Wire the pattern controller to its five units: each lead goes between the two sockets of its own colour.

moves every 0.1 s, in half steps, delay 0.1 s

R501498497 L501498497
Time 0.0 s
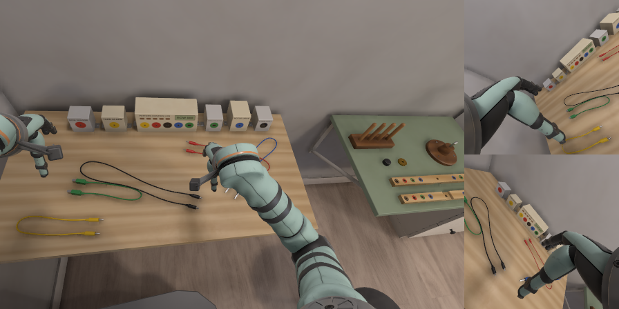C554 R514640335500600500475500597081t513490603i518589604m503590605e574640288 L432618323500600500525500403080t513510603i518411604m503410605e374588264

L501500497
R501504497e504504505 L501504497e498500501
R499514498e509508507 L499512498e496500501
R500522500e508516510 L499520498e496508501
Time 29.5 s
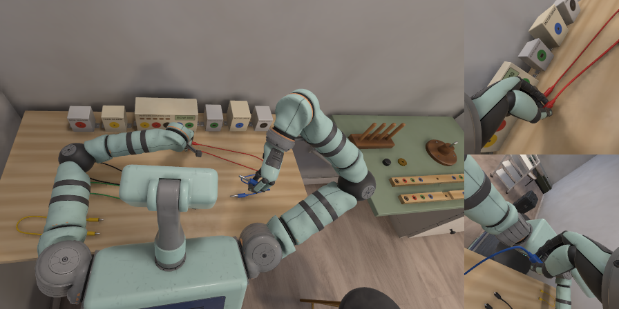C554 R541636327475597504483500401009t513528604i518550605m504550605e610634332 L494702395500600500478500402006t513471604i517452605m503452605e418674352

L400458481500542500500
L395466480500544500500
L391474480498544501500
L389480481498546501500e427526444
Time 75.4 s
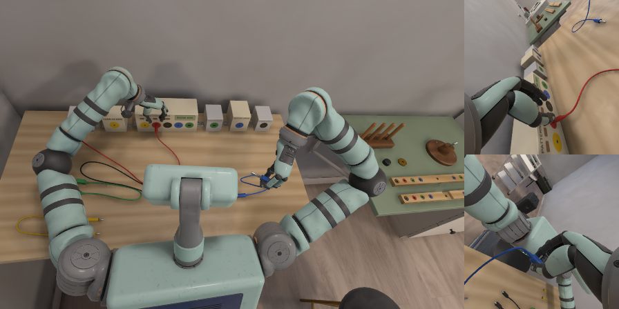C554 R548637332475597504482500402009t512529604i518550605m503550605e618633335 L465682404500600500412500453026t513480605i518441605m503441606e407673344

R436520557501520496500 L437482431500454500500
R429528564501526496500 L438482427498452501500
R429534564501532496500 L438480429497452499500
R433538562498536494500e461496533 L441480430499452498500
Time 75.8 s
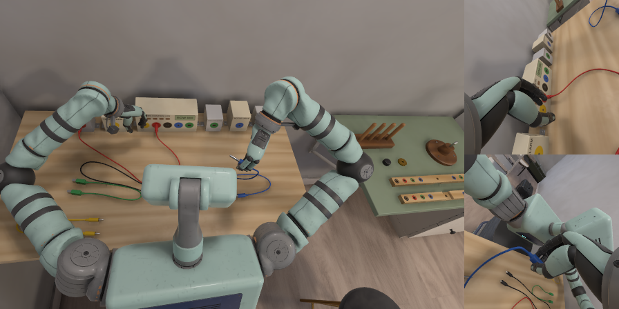C554 R534643346480598507467500406009t512529604i518550605m503550605e610631343 L451679389500600501434501425026t513480605i518441605m503441606e391670330

R436542559498536494500e464498530 L441482430498452501500
R439544556498536494500e464500530 L442482434498456501500
R442544553498536494500 L456484448498472501500
R444546550498536494500 L473488465498486501500
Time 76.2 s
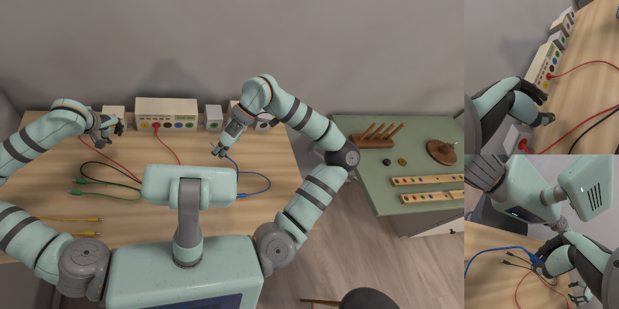C554 R521653359488599509442500418009t512529604i518550605m503550605e602630350 L438675375500600501462501407026t513480605i518441605m503441606e379661310

R446550551497538497500 L488494485
R449550552497538497500 L497496497
R450552550494536496500
R449552548495536498500 L501496497
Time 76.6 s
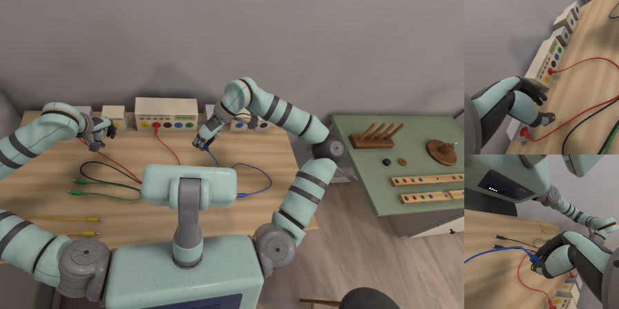C554 R509664371494600507422500437009t512529604i518550605m503550605e595632357 L435675373500600500466500406026t513480605i518441605m503441606e377659304

R450558550495536498500
R451560554495536498500
R453566557496536499500
R455570559496534499500
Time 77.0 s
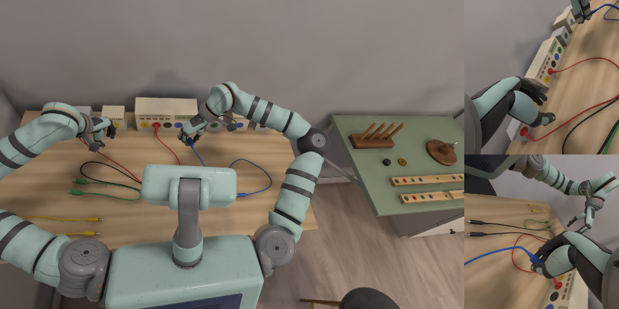C554 R498678383499600503408500460009t512529604i518550605m503550605e586636363 L435675372500600500466500406026t513480605i518441605m503441606e377659304

R459570557497526499500
R465570557500518500500
R473562550501510502500
R483548540
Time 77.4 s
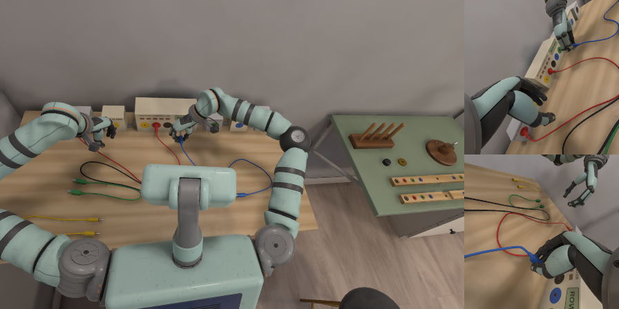C554 R489694396500600500403500476009t512529604i518550605m503550605e576643369 L435675372500600500466500406026t513480605i518441605m503441606e377659304

R493532528t503521492m501490495
R497518516
R500506506
hold
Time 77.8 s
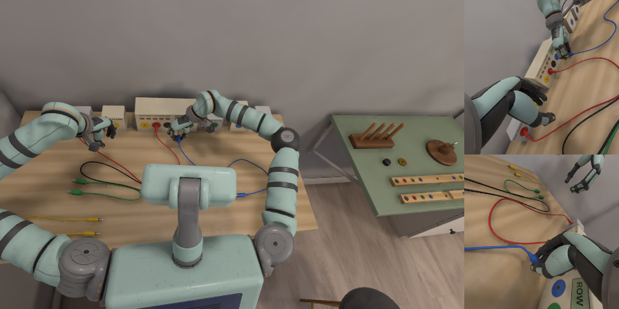C554 R487701402500600500403500477009t513528604i518550605m503550605e571649372 L435675372500600500466500406026t513480605i518441605m503441606e377659303

hold
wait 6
R504496499
L504496499
hold
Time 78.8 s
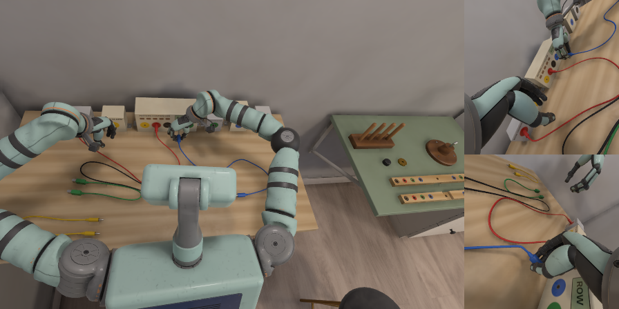C554 R487701402500600501403500477009t513528604i518550605m503549605e571649372 L435675372500600500466500406026t513480605i518441605m503441606e377659303

hold
R503496497
hold
R501498502
R501498508
R500498513499500498500 L501498497
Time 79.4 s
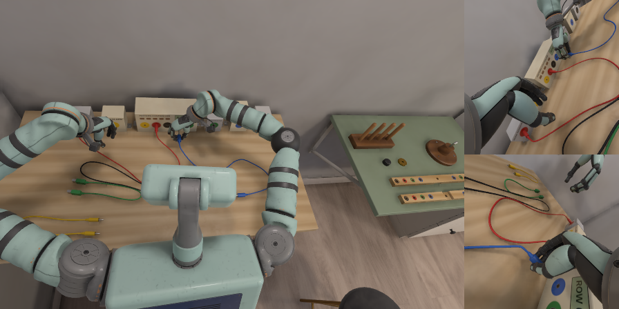C554 R487701403500600501403500477009t513528604i518550605m503549605e571649372 L435675372500600500466500406026t513480605i518441605m503441606e377659304

R500498513
R500498511
R501498508
R500496506t501521491m501491496
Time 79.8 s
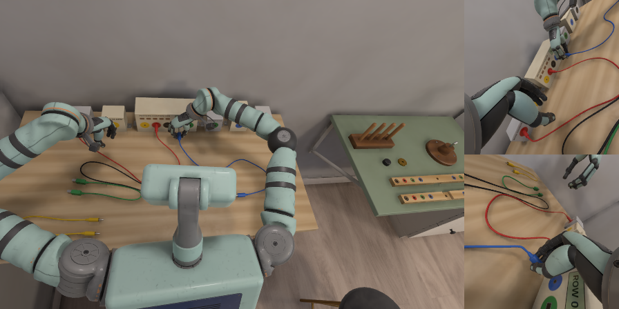C554 R487701406501600500403501477009t513528604i518550605m503549605e569650372 L435675372500600500466500406026t513480605i518441605m503441606e377659304

R500496506
R500496506
R502498506
R501498504
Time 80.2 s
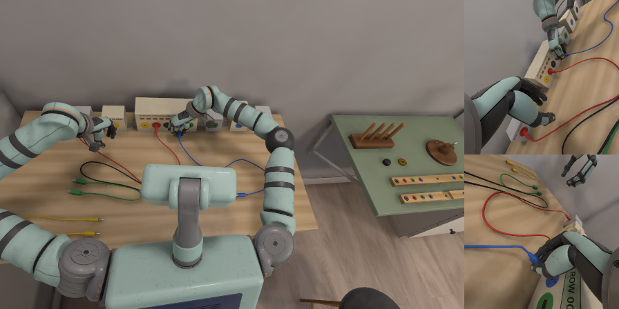C554 R486701408501600500403501477009t513528604i518550605m503550605e567651373 L435675372500600500466500406026t513480605i518441605m503441606e377659304

R501496502
hold
R502496499
hold
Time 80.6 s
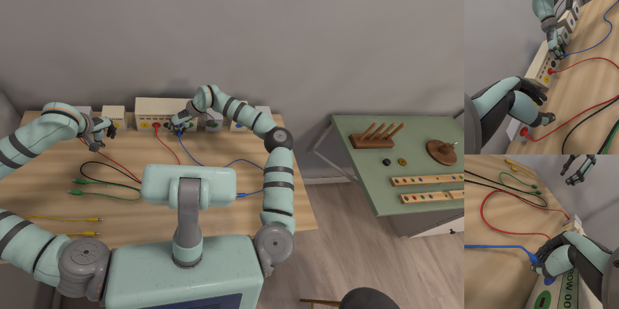C554 R486701409500600500403501477009t513528604i518550605m503550605e567651373 L435675372500600500466500406026t513480605i518441605m503441606e377659304

hold
R501498504
R500496511
R500496511
